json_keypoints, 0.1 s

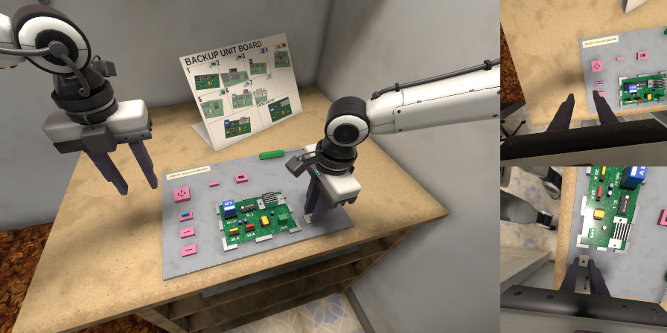R 420 -176 44, 0 0 -100, 98 21 -1, 23. L 439 200 160, 0 0 -100, 21 -98 0, 46. Base. Head -4 46. Camera 150 -6 495, 69 -5 -72, -7 -100 0
{"right": {"points": [420.3, -175.8, 164.5, 398.8, -180.7, 44.6, 440.6, -171.6, 44.4]}, "left": {"points": [439.3, 200.1, 279.8, 446.4, 167.9, 159.8, 432.3, 232.3, 159.8]}, "base": [0.0, 0.0, 0.000], "head": [-0.069, 0.804]}

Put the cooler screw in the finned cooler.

{"right": {"points": [420.3, -175.8, 155.9, 399.0, -180.6, 36.0, 440.8, -171.5, 35.8]}, "left": {"points": [439.3, 200.0, 279.8, 446.3, 167.8, 159.8, 432.3, 232.1, 159.8]}}
